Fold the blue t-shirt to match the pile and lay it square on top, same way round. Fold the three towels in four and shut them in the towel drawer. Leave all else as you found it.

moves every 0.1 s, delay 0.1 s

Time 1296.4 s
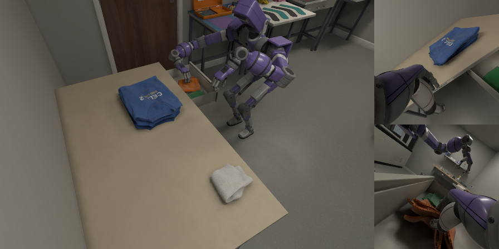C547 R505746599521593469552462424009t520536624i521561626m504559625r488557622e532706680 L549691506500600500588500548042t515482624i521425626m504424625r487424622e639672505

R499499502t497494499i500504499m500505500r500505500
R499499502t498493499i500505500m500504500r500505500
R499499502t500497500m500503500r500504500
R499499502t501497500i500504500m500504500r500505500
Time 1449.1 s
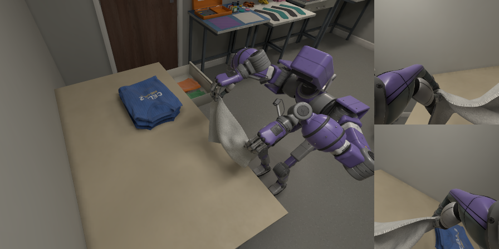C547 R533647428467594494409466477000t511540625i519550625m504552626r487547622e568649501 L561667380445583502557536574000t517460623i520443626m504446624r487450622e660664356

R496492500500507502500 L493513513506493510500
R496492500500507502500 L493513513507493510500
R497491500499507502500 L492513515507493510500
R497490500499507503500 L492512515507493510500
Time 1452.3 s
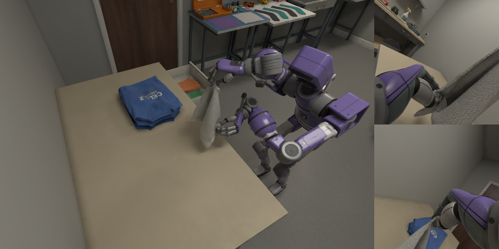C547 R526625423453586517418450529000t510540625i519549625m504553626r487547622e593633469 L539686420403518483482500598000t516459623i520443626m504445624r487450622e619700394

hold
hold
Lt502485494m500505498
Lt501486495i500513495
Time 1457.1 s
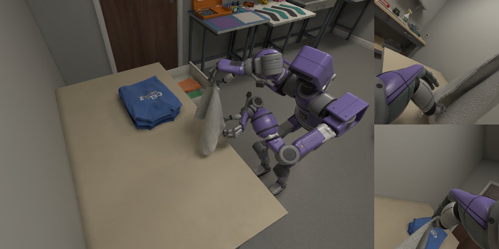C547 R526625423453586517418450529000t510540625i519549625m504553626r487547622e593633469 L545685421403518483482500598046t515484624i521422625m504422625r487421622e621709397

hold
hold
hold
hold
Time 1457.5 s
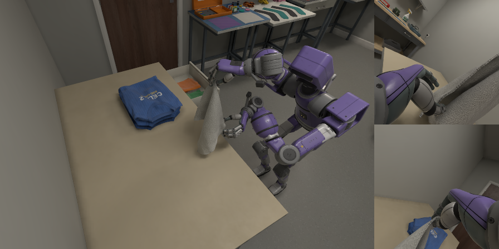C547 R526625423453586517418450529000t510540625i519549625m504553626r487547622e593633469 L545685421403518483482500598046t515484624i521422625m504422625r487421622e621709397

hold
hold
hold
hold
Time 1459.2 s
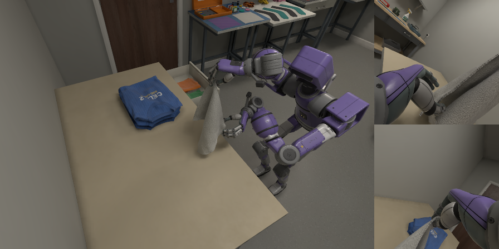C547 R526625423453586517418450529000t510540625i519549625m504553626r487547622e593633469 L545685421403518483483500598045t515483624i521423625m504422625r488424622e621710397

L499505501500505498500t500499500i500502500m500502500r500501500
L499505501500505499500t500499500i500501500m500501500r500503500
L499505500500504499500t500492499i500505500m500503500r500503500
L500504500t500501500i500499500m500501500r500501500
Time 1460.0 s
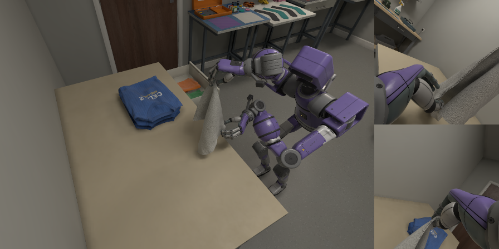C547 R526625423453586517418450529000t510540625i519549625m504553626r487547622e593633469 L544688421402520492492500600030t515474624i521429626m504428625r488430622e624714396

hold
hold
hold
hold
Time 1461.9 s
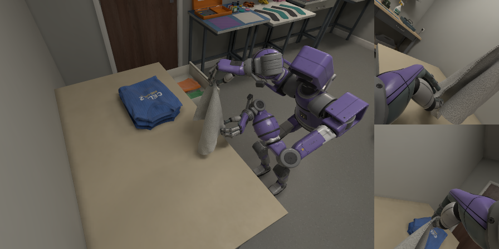C547 R526625423453586517418450529000t510540625i519549625m504553626r487547622e593633469 L544688423402521492492500600018t515470624i521437625m504436625r488437622e624714397

Lt500496500i500505500m500505500r500505500
L500500502t500496500
L500500502t500497499i500502499m500501499r500505500
L500500502t501489497i499507498m500503499r500505500
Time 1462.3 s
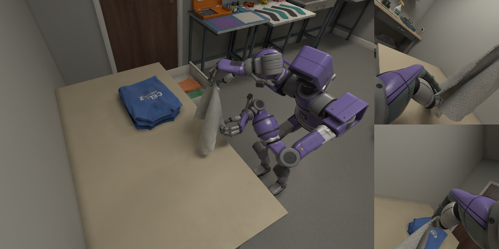C547 R526625423453586517418450529000t510540625i519549625m504553626r487547622e593633469 L544688424402521492492500600008t515465624i521442626m504442625r488442622e623714398

L500500502t502482493i499511496m500505498r500505500
Lt502482493i499510496m500506498
Li500510496
hold
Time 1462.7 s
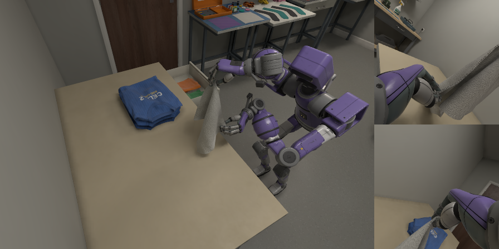C547 R526625423453586517418450529000t510540625i519549625m504553626r487547622e593633469 L544688425402521492492500600000t515460623i520445624m504446624r488448622e623714398

hold
Lt502484493
Li499511496r500501499
hold
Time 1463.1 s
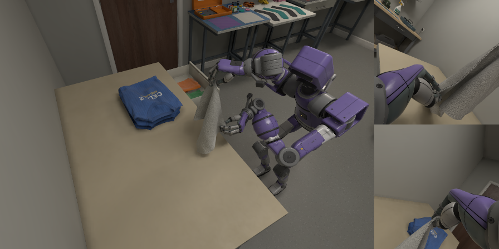C547 R526625423453586517418450529000t510540625i519549625m504553626r487547622e593633469 L544688425402521492492500600000t516459623i522445625m504446624r488448622e623714398

Lm500504499
hold
Lt502483494
hold
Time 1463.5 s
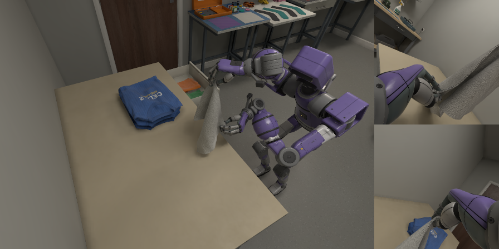C547 R526625423453586517418450529000t510540625i519549625m504553626r487547622e593633469 L544688425402521492492500600000t516459623i522445625m504446624r488449621e623714398

Lt501483493i498512496m501504498r500501500
Lt501483493m501505498
hold
Lt502482493i499513495r500501500
Lm500505498
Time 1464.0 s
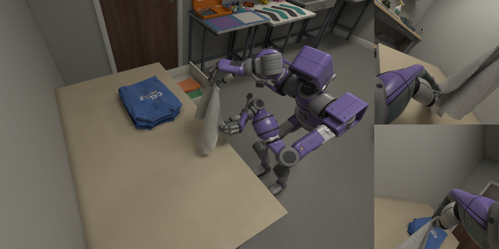C547 R526625423453586517418450529000t510540625i519549625m504553626r487547622e593633469 L544688424402521492492500600000t515459623i520445625m504447625r488450621e623714398

hold
Lt502481492r500501500
Li500514495m501506498
hold
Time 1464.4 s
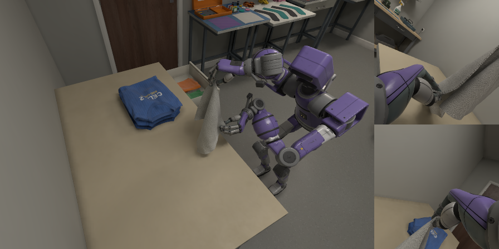C547 R526625423453586517418450529000t510540625i519549625m504553626r487547622e593633469 L544688424402521492492500600000t515459624i521446626m504447625r488452621e623714398

hold
Lm500506497r500501500
Lt502480492
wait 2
Li498514494
hold
L500499498500500499500
R500501502500499499500 L502498495499501498500
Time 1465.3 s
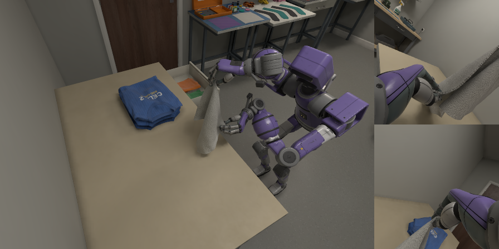C547 R526625423453586517418450529000t510540625i519549625m504553626r487547622e593633469 L544688425402521492492500600000t515459624i520446626m504447625r488452621e623714398

R501503503500497499500 L504497491497503496500
R501504504500496498500 L506496488496504495500
R502505505500495498500 L508494484494505493500e508492478
R503506506500494498500 L510492481493506491500e510489474
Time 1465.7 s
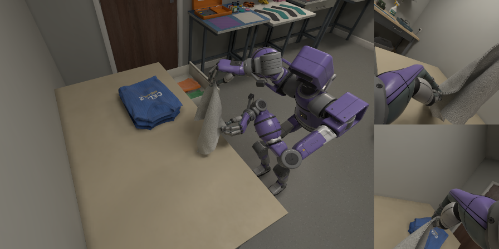C547 R526626424453587515417451526000t510540625i519549625m504553626r487547622e590633473 L545687421403525495495504600000t515459624i520446626m504447625r488452621e625713395

R503507507500493498500 L510491479493507490500e512488473
R502508508500493497500 L510491480493507490500e513489475
R503508507500493497500 L510491481492507490500e513489477
R503507507500493497500 L509491482492507490500e512488478
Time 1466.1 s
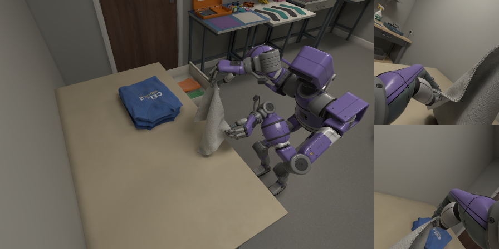C547 R527629426454588511414453518000t510540625i519549625m504553626r487547622e583634482 L550685414407537500506514599000t515459624i520446626m504447625r488452621e629709384

R503508507500492497500 L509491483492507490500e512487479
R503509508500492497500 L508491483493507490500e512487481
R503509508500493497500 L508490484493507490500e512485482
R504508507500493497500 L508490485493507490500
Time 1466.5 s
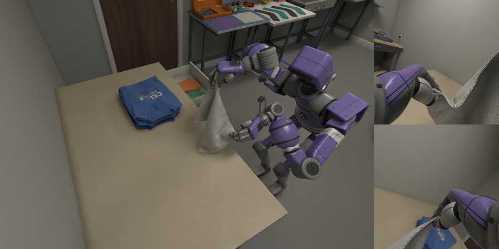C547 R529632429456590506411456508000t511540625i519549625m504553626r487547622e577636490 L553681407414550505518523596000t515459624i520446626m504447625r488452621e634704376

R503508507500493497500 L509489485492507490500
R503509507500493497500 L508489487492507491500
R503509508500493497500 L508489487492507491500
R504510508501493497500 L509489487493506490500
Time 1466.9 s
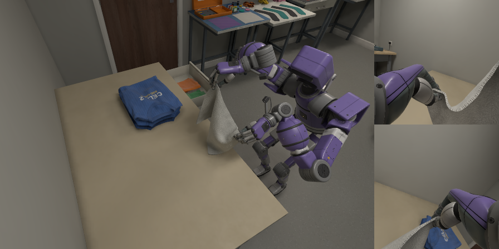C547 R530635432459591502409459499000t511540625i519549625m504553626r487547622e574639497 L557678401422562507531530590000t515459624i520446626m504447625r488453621e639698369

R504509507501493497500 L509489487493506490500
R504509507500493498500 L508489489493507490500
R503510507500492497500 L507489489492507490500
R504510506500492497500 L507488490492507490500
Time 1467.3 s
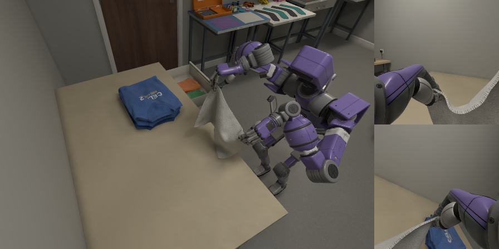C547 R532639435462593499408462490000t511540625i519549625m504552626r487547622e570642503 L561674396432573506544533584000t515459624i520446626m504447625r488453621e642692365

R504510506500493497500 L507488491492507490500
R505510506500493498500 L507488491493507490500e505482494
R505510506500493497500 L506488492493507490500e504482495
R505510505500493497500 L506488492493507490500e504482496
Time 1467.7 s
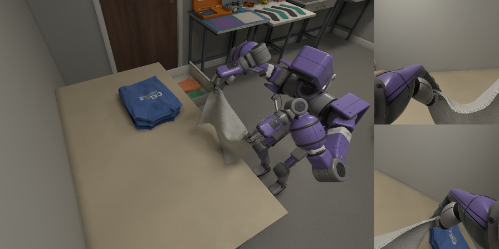C547 R534644437466594495408466480000t511540625i519549625m504552626r487547622e568646509 L564669392443582504557535575000t515459624i520446626m504447625r488453621e644685362

R505510506500493497500 L506488493492507490500
R506510506501492498500 L506487493492507490500
R506510505501492498500 L506488493492506491500
R505510505500493497500 L506487494493506491500e503479499
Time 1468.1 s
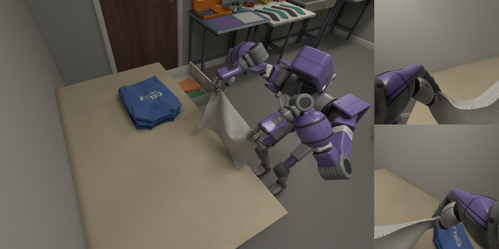C547 R536648439470595492410469470000t511540625i519549625m504552626r487547622e566650514 L567665389456590500569534565000t515459624i520446626m504447625r488453621e645678361

R505511505500493497500 L506488495493507490500e506476498
R505511505500493497500 L506486495492507490500e506474499
R506510504500493498500e499506513 L505488496493506491500e503478501
R505509504500494498500 L504490497494505492500e501484502
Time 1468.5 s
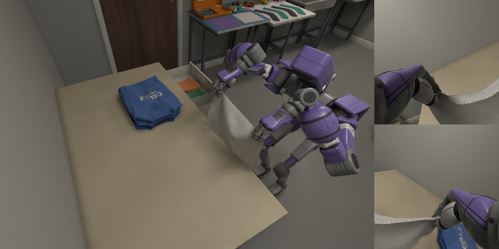C547 R539652441474596489412472461000t511540625i519550625m504552626r487547622e565654519 L570660386468595493579530554000t515459624i520446626m504448625r488453621e647668361

R504507503500495498500 L503492498496505494500e503485501
R502505502 L502494499497504496500e503487501
R501503501500498499500 L502496498498502498500e503492500
hold
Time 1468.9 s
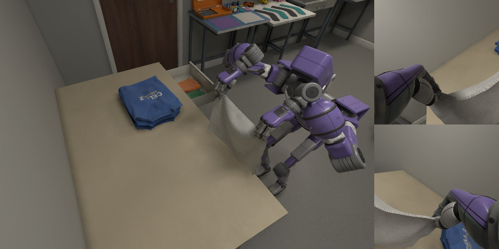C547 R540655442477597488414474455000t511540625i519550625m504552626r487547622e565656523 L572656385476596489584526547000t515459624i520446626m504448625r488453621e648662361

hold
hold
R500500500
hold
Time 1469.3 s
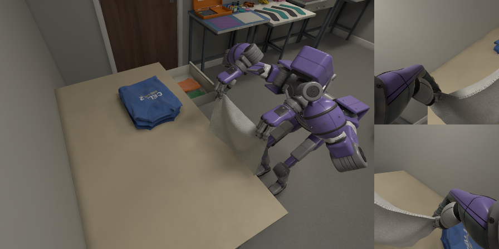C547 R541656442477597487415474454000t511540625i519550625m504552626r487547622e565656523 L572656385477597488585526546000t516459624i520446626m504448625r488453621e649661361

hold
hold
hold
hold
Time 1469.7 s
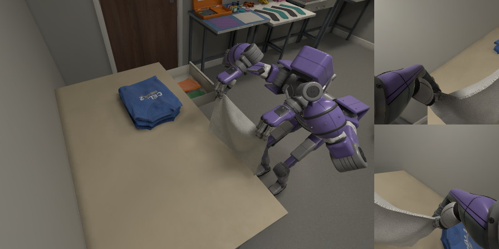C547 R541656442478597487415474454000t511540625i519550625m504552626r487547622e565656523 L572656385477597488585526546000t516459624i520446626m504448625r488453621e649661361

hold
hold
hold
hold
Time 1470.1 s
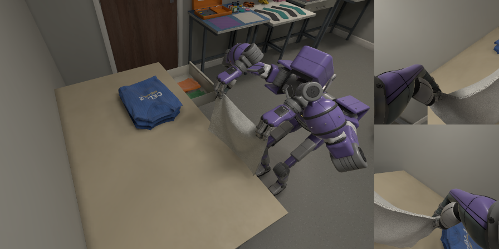C547 R541656442477597487415474454000t511540625i519550625m504552626r487547622e565656523 L572656385477597488585526546000t516459624i520446626m504448625r488453621e649661361

hold
hold
hold
hold
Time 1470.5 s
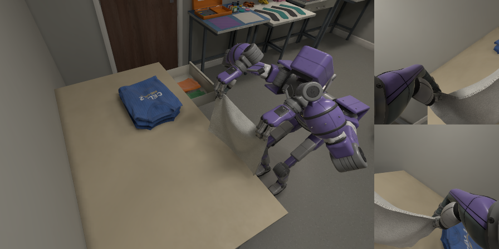C547 R541656442477597487415474454000t511540625i519550625m504552626r487547622e565656523 L572656385477597488585526546000t516459624i520446626m504448625r488453621e649661361

hold
hold
hold
hold
hold
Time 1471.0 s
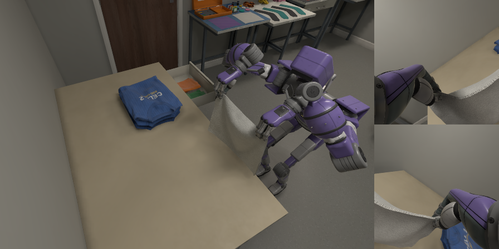C547 R541656442477597487415474454000t511540625i519550625m504552626r487547622e565656523 L572656385477597488585526546000t516459624i520446626m504448625r488453621e649661361

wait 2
R503501502501500500500 L503501502500500499500
R506501504 L506501503e506493499
R510502507501500499500 L510502505500500499500e511490497
R514503508 L514503506500500499500e516489495
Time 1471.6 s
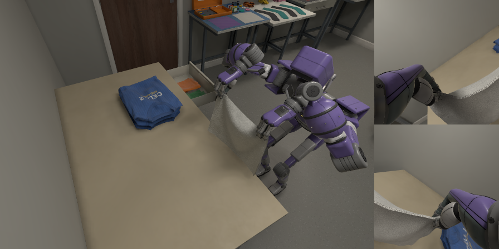C547 R542656443477597488415475454000t511540625i519550625m504552626r487547622e565656524 L573656385478597488585525546000t516459624i520446626m504448625r488453621e649661361

R517506510501500498500 L517506508501500498500e515492495
R518508512501500498500 L520508509501500498500e513497495
R518512512502500497500 L519513509501500497500e510502495
R516516510502500497500 L517517508501500497500e512501495
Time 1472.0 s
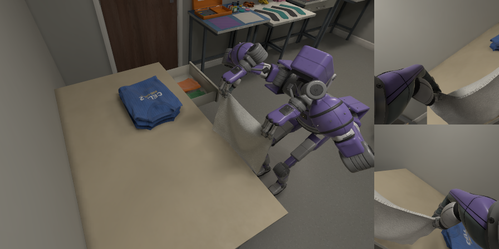C547 R548658447479597489414477454000t511540625i519550625m504552626r487547622e565656527 L580658388479597489585524546000t516459624i520446626m504448625r488453621e655657359

R511519507502500497500 L512519505502500497500e512499496
R507524505502500497500 L508523504502500496500e509503496
R504525502502500497500 L504525503502500496500e505508496
R503526501502500497500 L503526502502500497500e503510497
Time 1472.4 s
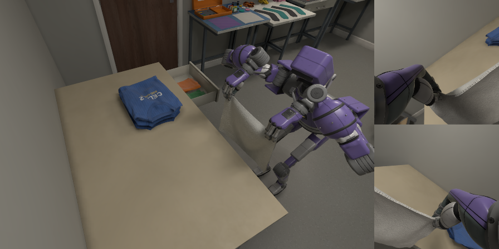C547 R554666450483598491413481454000t511540625i519550625m504552626r487547622e565660530 L585666391483598491586519547000t516459624i520446626m504448625r488453621e660658357

R502525501502500496500 L502525501502500497500
R500525500502500496500 L500525500502500496500
R495524497502499496500 L494524497502500496500
R489522494502499495500 L489521494503500495500
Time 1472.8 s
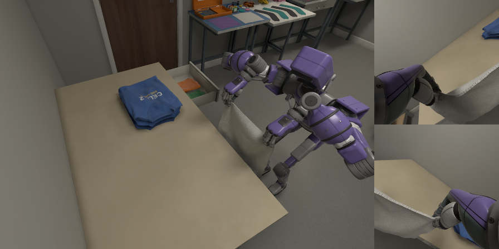C547 R554677451488599494413487453000t511540625i519550625m504552626r487547622e565665531 L586677391488599493587514547000t516459624i520446626m504448625r488453621e661663356

R484519492503500495500 L485518491503500495500
R482516490502500496500 L482516490502500496500
R480514489502500496500 L480514489502500497500
R480512489502500496500e498503490 L480512489502500496500
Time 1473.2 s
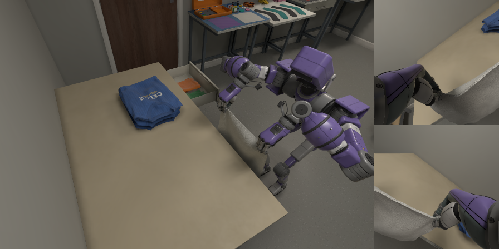C547 R549685448494600498412494452000t511540625i519550625m504552626r487547622e563669529 L581685388495600497588506548000t516459624i520446626m504448625r488453621e658667356

R479511489502500497500e498502489 L479511489502500496500
R479510489502500497500e498502488 L478511488502500496500
R479511488502500496500e498502487 L478510488502500497500
R479509488502500496500 L479509488502500497500
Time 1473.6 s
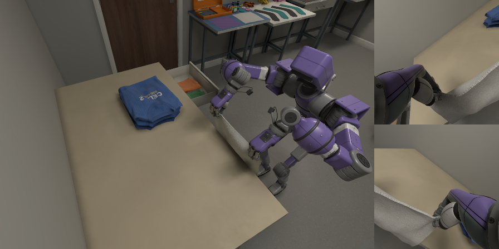C547 R541690444500600501412500452000t511540625i519550625m504552626r487547622e563670525 L572690384501600500588499548000t516459624i520446626m504448625r488452621e653669358

R478509488502500497500 L479510488502500497500
R478508488502500497500 L478509488502500496500
R477508488502500497500 L477507488502500496500
R477507488502500496500 L477506488502500497500
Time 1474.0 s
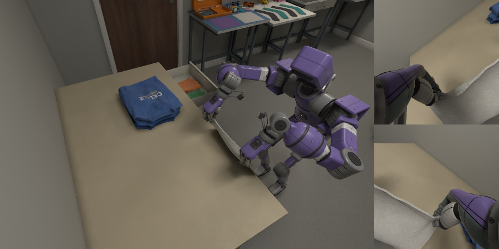C547 R532693439506600504412507452000t511540625i519550625m504552626r487547622e562671518 L564693379506600503588493548000t516459624i520446626m504448625r488453621e647670360

R478507488502500496500 L477506488501500497500
R478506487501500497500 L478506488501500497500
R477505487501500497500 L477505488501500497500
R477504487502500497500 L477504487502500497500
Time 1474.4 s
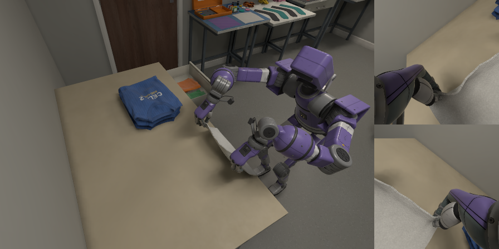C547 R523696434512599507413513453000t511540625i519550625m504552626r487547622e562671509 L555696374512599506587487547000t516459624i520446626m504448625r488453621e639670366

R477504487502500498500 L477504487502500497500
R477504487501500498500 L477504487501500497500
R480503490501500498500 L480503490501500498500
R484502491501500499500 L483502492
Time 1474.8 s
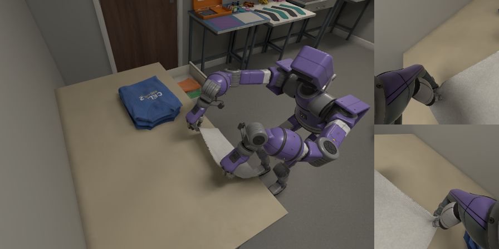C547 R515698429516598509414518453000t511540625i519550625m504552626r487547622e564669497 L547698370516598509586481547000t516459624i520446626m504448625r488453621e630668374

R488501493501500499500 L487501493500500499500
R491500495 L491501495
L495500497
R498500499
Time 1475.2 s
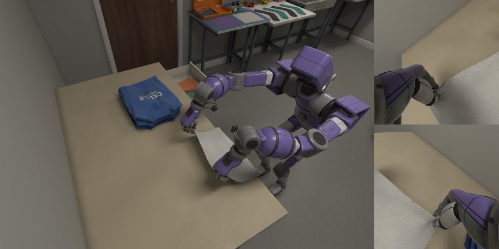C547 R508698426519598510414521453000t511540625i519549625m504552626r487547622e567666487 L540698366519598510586479546000t516459624i520446626m504448625r488453621e623666382

hold
hold
hold
hold
hold
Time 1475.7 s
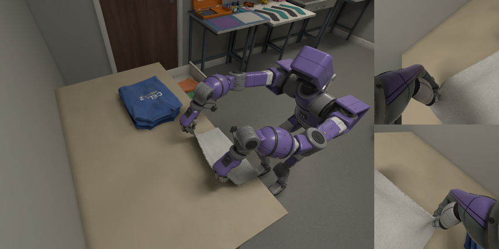C547 R508698426518598510414521453000t511540625i519549625m504552626r487547622e567666486 L539698366519598509586479547000t516459624i520446626m504448625r488453621e623666383

hold
R499501500 L500501500
R499502500 L499502499
R498503499499501501500 L499504498500500501500
R497504499499501502500 L498505497499500502500
R496506499499500502500 L498506495499500502500
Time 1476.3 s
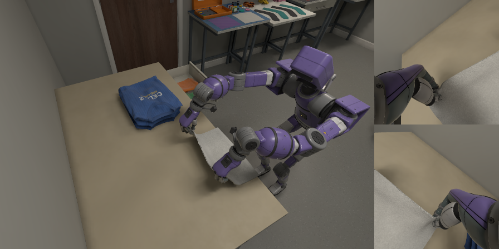C547 R507699425517598509414520454000t511540625i519549625m504552626r487547622e567667486 L539700366518598509586480547000t516459624i520446626m504448625r488453621e623666382

R495507499499500502500 L498506495499500502500
R494507499499500502500 L497507495499500502500
R495507499499500502500 L497507495499500502500
R496506499499500502500 L498506495499500502500
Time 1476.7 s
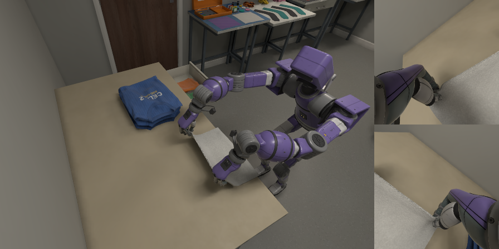C547 R505702425515599508413517453000t511540625i519549625m504552626r487547622e567668487 L538702363515599508587483547000t516459624i520446626m504448625r488453621e624668381

R496505500499500502500 L498505495
R497504500 L499503497500500501500
R497503500499500501500 L499503498500500501500
hold
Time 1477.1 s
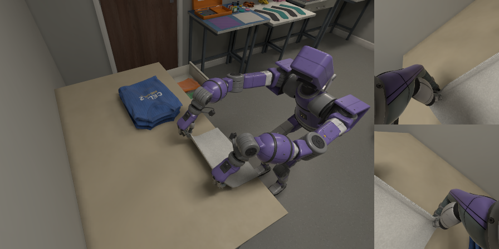C547 R503704424513599507413514453000t511540625i519549625m504552626r487547622e566670488 L537704362513599507587485547000t516459624i520446626m504448625r488453621e624670380

hold
hold
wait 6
R502498501500500501500 L502498500499500501500
R505496502499500502500 L505495501499500502500
